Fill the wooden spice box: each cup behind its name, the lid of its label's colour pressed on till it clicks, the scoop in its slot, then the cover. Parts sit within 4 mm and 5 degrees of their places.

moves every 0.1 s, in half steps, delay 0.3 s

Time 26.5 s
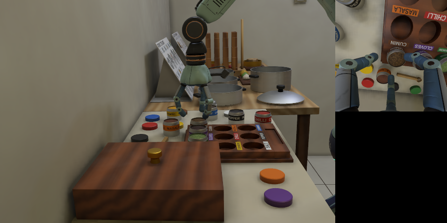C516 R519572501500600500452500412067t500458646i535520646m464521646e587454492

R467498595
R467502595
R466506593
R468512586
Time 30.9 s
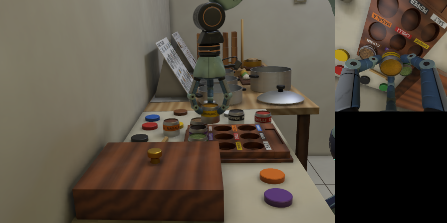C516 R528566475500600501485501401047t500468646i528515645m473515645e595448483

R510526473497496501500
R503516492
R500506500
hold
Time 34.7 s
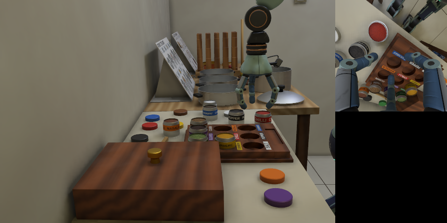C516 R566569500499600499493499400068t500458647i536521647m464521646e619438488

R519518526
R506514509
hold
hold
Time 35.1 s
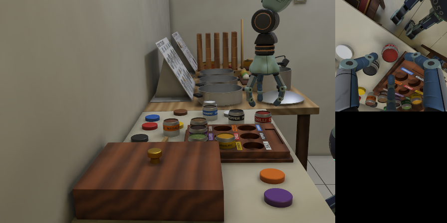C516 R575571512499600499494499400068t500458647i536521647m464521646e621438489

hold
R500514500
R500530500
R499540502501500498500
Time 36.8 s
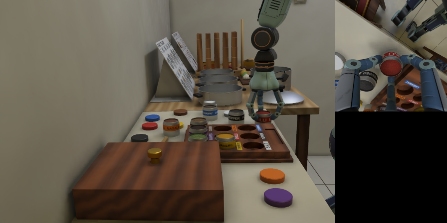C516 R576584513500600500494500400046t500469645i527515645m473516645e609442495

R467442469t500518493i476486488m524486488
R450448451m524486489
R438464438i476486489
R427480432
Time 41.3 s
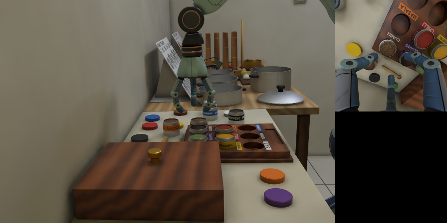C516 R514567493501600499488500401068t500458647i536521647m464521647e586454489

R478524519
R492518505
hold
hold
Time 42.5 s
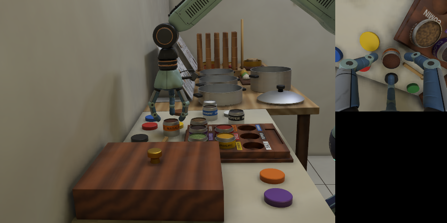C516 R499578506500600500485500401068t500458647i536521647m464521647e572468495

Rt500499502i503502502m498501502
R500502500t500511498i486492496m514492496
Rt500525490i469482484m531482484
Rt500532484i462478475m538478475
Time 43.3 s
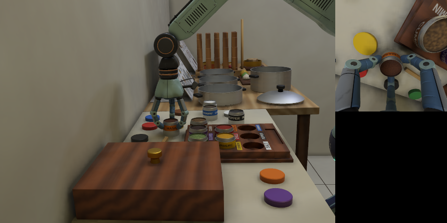C516 R499584505500600500485500401047t500469646i527516646m473515645e570471495

R518440495500498500500t500518493i476485488
R533428490500496500500t500518493m524487489
R559432483500492500500i476486489m523487490
R580446476501490498500t500517494i477486489
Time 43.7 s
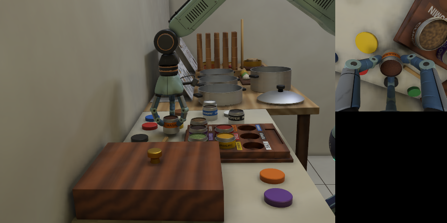C516 R499580505500600500485500401047t500468646i527516646m473515645e572469495

R595470471499488497500
R602490468499488497500i477487490m522487490
R602504468498488499500
R595514471498488499500i478487490m522488490
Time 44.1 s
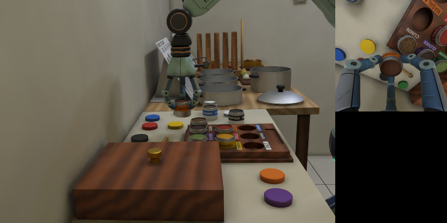C516 R511566502499600500490500400047t500468646i527516646m473516646e585456492

R573528478501492498500
R545536486501494498500
R522530492
R506518499
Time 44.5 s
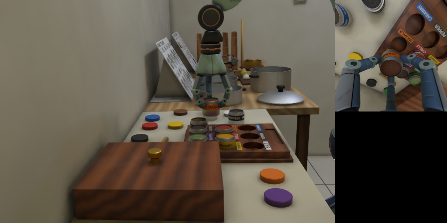C516 R533566495499600500500500400047t500468646i527516646m473515646e599446490

hold
hold
hold
R500510500
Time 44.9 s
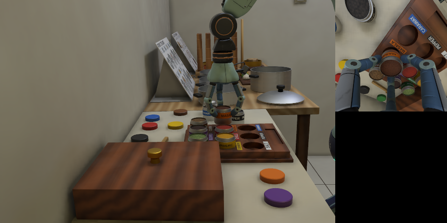C516 R539573493500600500502500400047t500468646i527516646m473515646e599446489

R500520500
R499524502
R499522502
R500524500
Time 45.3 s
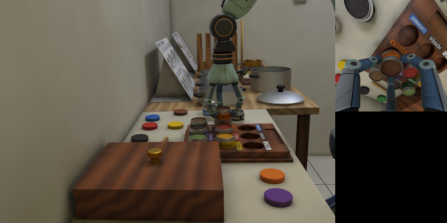C516 R539574493500600500502500400047t500468646i527516646m473515646e598446489

R500524500t500512496i483490493m517490493
R499518502t500504499i494496498m506497498
R500510500t500499500i501500500m499500500
R500504500t500497500i502501500m497501500
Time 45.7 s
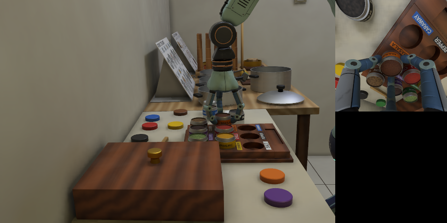C516 R539579493500600500502500400047t500468646i527516646m473516646e594449490

Rt500496500i503502500m496502500
hold
Ri503502500
Rt500499500m498501500
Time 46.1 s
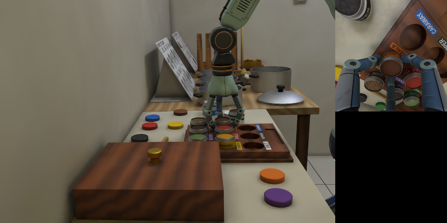C516 R539582493500600500502500400052t500466646i529517646m471516646e592450490

Rt500498500
R500498500i501501501m499501501
R501484503
R499468509t500496500i503502500m497502500
R499454528i503501500m497502500
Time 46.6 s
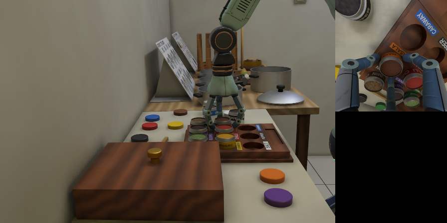C516 R539582493500600500502500400060t500462646i533519646m467518646e592450490

R501448550500498500500
R500454574500496500500t500499501
R499466590
R498478599501496498500
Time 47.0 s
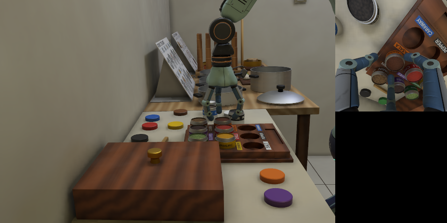C516 R539574498500600500503500400067t500458646i535521647m464520646e597447490

R499488602501496498500
R500496603501496498500
R500498603
R499500602502496501500
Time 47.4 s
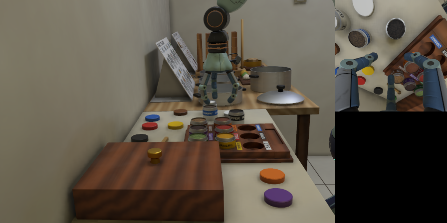C516 R538567515500600500505500400068t500458647i536521647m464521646e600446495

R499504602502496501500
R500510600503496499500
R499512594503496499500
R499520575
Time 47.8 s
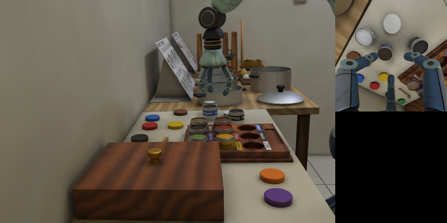C516 R538567540500600499508499400068t500458647i536521647m464521646e597449503

R499526549
R499522523
R500512507
R500506500
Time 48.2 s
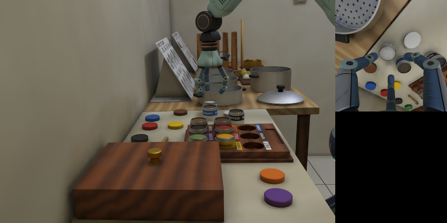C516 R538570558500600499510499401068t500458647i536521647m464521646e593455513

hold
R501500498500498500500
R501500498
hold
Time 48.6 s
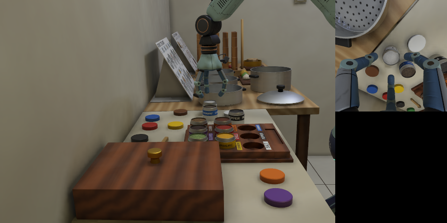C516 R538573560500600500510500401068t500458647i536521647m464521646e591457515

R500502500
R500514500
R500528500
R499538502
R500542500t500507500i495497500m505497500
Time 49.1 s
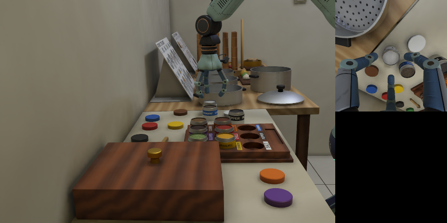C516 R538573560500600500511500401068t500458647i536521647m464521646e591457515

R500534500t500504499i495497499
R500520500t500516496i481489494m519489494
R500510500t500505500i496498500m504498500
Rt500500501i502502501m498501501
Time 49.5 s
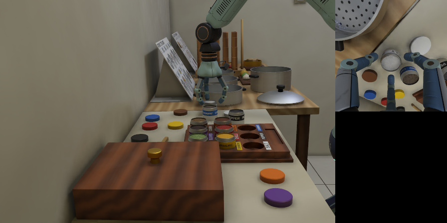C516 R538579560500600500511500401067t500458647i536520647m464521646e588460517

Rt500511497i485492495m515492495
Rt500525489i469483484m531482483
Rt500530486i464479478m537479477
Rt500527488i468481481m533481481
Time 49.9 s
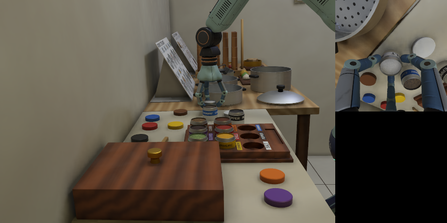C516 R538583560500600500511500401052t500466647i529517646m471517646e587462518

R500496500t500523490i471483484m530483484
R501480498t500522491i473484486m528483485
R502462494t500521492i474485487m527484487
R503442481
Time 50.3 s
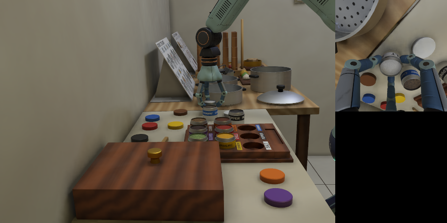C516 R538584560500600500511500401047t500468645i526515645m473516645e587462518

R506428461t500520492i474486487
R510434433i475486488m526485487
R513452411
R511472398i476486488
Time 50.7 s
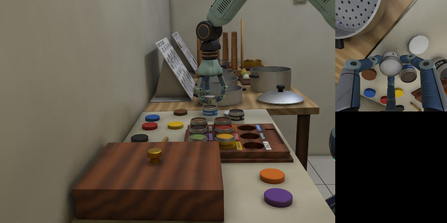C516 R538576558500600500511500401047t500468645i527515645m472516645e590458515

R513488392
R514498390
R514500390
R514500390
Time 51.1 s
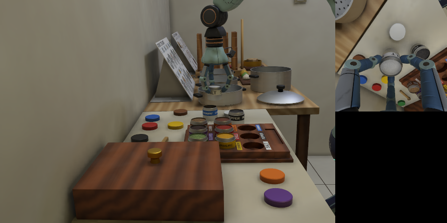C516 R541565543500600501511501401047t500468645i526516645m472516645e599448503

R516500391
R517500389
R515500388
R512502389
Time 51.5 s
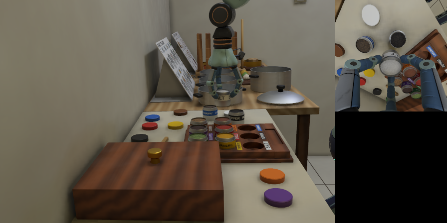C516 R544564517500600501511501401047t500468645i526516645m472516645e605443494

R514504390
R514506390
R514506390
R514510390
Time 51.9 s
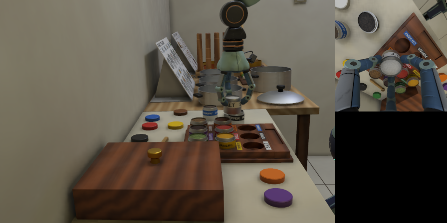C516 R547565493500600501511501401047t500468645i526516645m472516645e610441488

R513516394
R509524416496500500500
R506530439
R503526469
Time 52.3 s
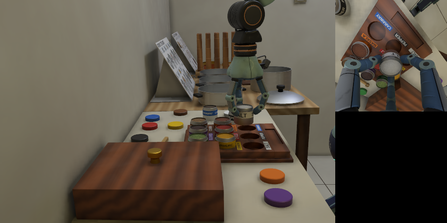C516 R550566469500600502511502401047t500468645i526516645m472516645e610441484

R502516489
R501508498
hold
hold
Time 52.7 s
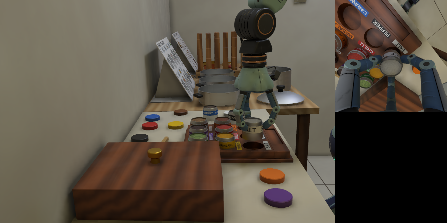C516 R552572455500600501511501401047t500468645i526516645m472516645e605443479

hold
R500510500
R501520498
R501522498
